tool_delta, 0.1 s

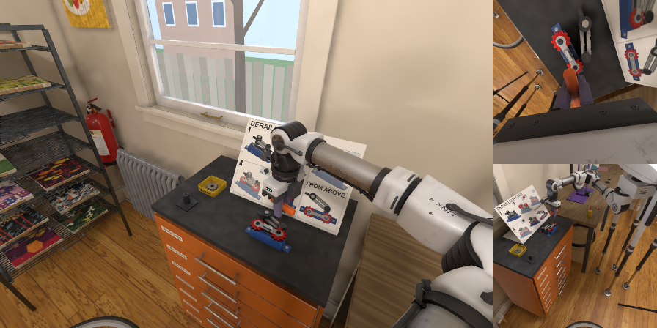R 95 449 455, 0 100 1, 74 -1 68, 15. Base. Head -8 33. Camera 595, 0 55 84, 100 0 0

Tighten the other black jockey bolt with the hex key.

R500501501500500561485 B500500500
